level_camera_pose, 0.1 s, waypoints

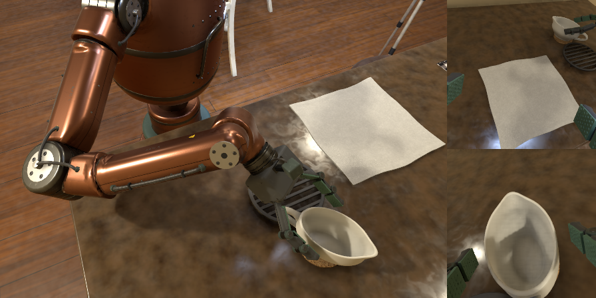R 192 599 277, 68 60 -43, -54 0 -84, 119. L 455 388 801, -8 60 -80, -99 6 14, 138. Camera 679, -1 78 62, 100 1 0
R548650319568560457446500416119 L614597450492560420401506514138

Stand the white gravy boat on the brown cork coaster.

R540636321568560458447500415128
